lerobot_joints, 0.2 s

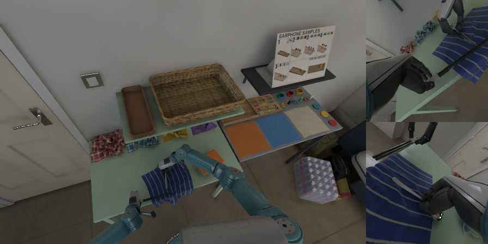R joints 62 5 -63 50 77 -56 -52, 548 24 16, 0 0 -100, 16 99 0, 7, tips 16 35 124, 21 58 125, 4 58 125. L joints 41 56 -69 130 12 -75 75, 411 212 57, 2 0 -100, -100 -1 -2, 12, tips 16 -34 124, 21 -60 125, 4 -62 125. Torso joints 280. Base. Camera 156 110 1095, 53 -23 -81, -32 -95 6
{"right_j1.pos": 61.8, "right_j2.pos": 4.8, "right_j3.pos": -63.3, "right_j4.pos": 50.3, "right_j5.pos": 77.1, "right_j6.pos": -56.4, "right_j7.pos": -52.0, "right_grip.pos": 8, "right_thumb_x.pos": 15.6, "right_thumb_y.pos": 35.4, "right_thumb_z.pos": 123.9, "right_index_x.pos": 21.0, "right_index_y.pos": 57.6, "right_index_z.pos": 125.3, "right_middle_x.pos": 4.3, "right_middle_y.pos": 58.1, "right_middle_z.pos": 125.2, "left_j1.pos": 40.8, "left_j2.pos": 56.2, "left_j3.pos": -68.9, "left_j4.pos": 130.1, "left_j5.pos": 11.9, "left_j6.pos": -75.3, "left_j7.pos": 75.4, "left_grip.pos": 12, "left_thumb_x.pos": 15.5, "left_thumb_y.pos": -33.7, "left_thumb_z.pos": 123.6, "left_index_x.pos": 21.2, "left_index_y.pos": -59.9, "left_index_z.pos": 124.9, "left_middle_x.pos": 3.8, "left_middle_y.pos": -61.5, "left_middle_z.pos": 125.1, "t1.pos": 280.0, "forward.pos": 0.0, "left.pos": 0.0, "turn_left.pos": 0.0}

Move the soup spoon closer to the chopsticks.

{"right_j1.pos": 61.8, "right_j2.pos": 4.8, "right_j3.pos": -63.3, "right_j4.pos": 50.3, "right_j5.pos": 77.0, "right_j6.pos": -56.4, "right_j7.pos": -52.0, "right_grip.pos": 4, "right_thumb_x.pos": 15.6, "right_thumb_y.pos": 34.4, "right_thumb_z.pos": 123.9, "right_index_x.pos": 21.0, "right_index_y.pos": 56.5, "right_index_z.pos": 125.3, "right_middle_x.pos": 3.3, "right_middle_y.pos": 58.1, "right_middle_z.pos": 125.2, "left_j1.pos": 40.8, "left_j2.pos": 56.2, "left_j3.pos": -68.9, "left_j4.pos": 130.1, "left_j5.pos": 11.9, "left_j6.pos": -75.3, "left_j7.pos": 75.4, "left_grip.pos": 0, "left_thumb_x.pos": 17.2, "left_thumb_y.pos": -48.2, "left_thumb_z.pos": 119.0, "left_index_x.pos": 20.4, "left_index_y.pos": -48.2, "left_index_z.pos": 120.3, "left_middle_x.pos": 4.1, "left_middle_y.pos": -57.1, "left_middle_z.pos": 122.7, "t1.pos": 280.0, "forward.pos": 0.0, "left.pos": 0.0, "turn_left.pos": 0.0}
